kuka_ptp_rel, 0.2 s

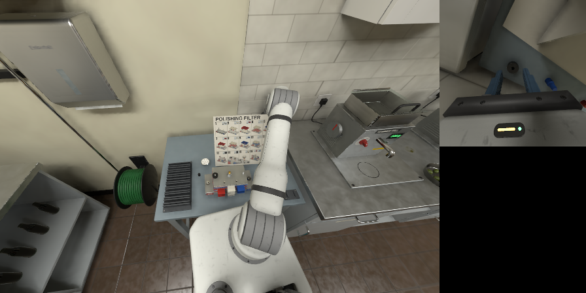R joints 30 63 63 0 55 -58, 659 -349 907, -1 1 -100, -46 89 1, 41. Torso joints 594. Base. Camera -1 131 1620, 62 -15 -77, -23 -97 0

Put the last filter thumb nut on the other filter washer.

PTP_REL {A1 0.30, A2 1.59, A3 -1.51, A4 0.19, A5 0.36, A6 4.31}
